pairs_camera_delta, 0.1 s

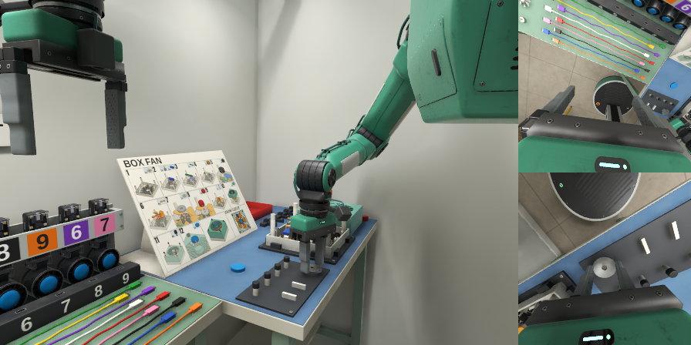R 124 214 741, -1 99 13, -76 8 -65, 41. L -205 -36 356, -1 99 13, 30 -12 95, 110. Base. Camera 336, 1 -99 -13

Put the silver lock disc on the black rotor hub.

R: position x=+0 y=-11 z=+1 grip=-10 | L: position x=+0 y=+0 z=+0 | base forward=+0 left=+0 turn_left=+0.0
